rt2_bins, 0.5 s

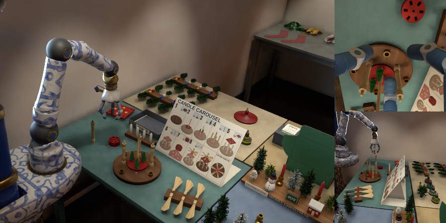R 444 9 961, 2 -2 -100, 92 -40 2, 48, tips 0 -32 147, 28 16 146, -28 16 147. Base. Camera -660 -1124 1937, 70 50 -51, 62 -78 9

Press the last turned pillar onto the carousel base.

0 119 207 101 130 129 128 170 128 128 128 128 128 128 128 128 128 128 128 128
